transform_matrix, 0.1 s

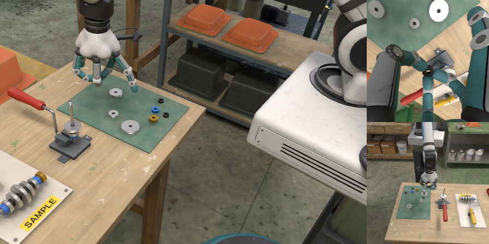R 598 166 164, 0 -1 -100, -8 100 -1, 15, tips 0 -15 132, 90 -29 145, 9 13 132, -9 12 132, -89 -29 145. Base. Camera 27 708 709, 37 -66 -65, -81 -57 12
matrix: -0.997 -0.079 0.003 0.598 -0.079 0.997 -0.007 0.166 -0.003 -0.007 -1.000 0.164; gripper: 0.015; thumb: 0.000 -0.015 0.132; index: 0.090 -0.029 0.145; middle: 0.009 0.013 0.132; ring: -0.009 0.012 0.132; little: -0.089 -0.029 0.145
base: 0.000 0.000 0.000

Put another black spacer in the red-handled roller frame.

matrix: -0.999 -0.052 0.000 0.594 -0.052 0.999 0.000 0.214 0.000 0.000 -1.000 0.175; gripper: 0.000; thumb: 0.000 -0.010 0.129; index: 0.089 -0.029 0.145; middle: 0.007 0.010 0.130; ring: -0.007 0.010 0.129; little: -0.090 -0.029 0.145
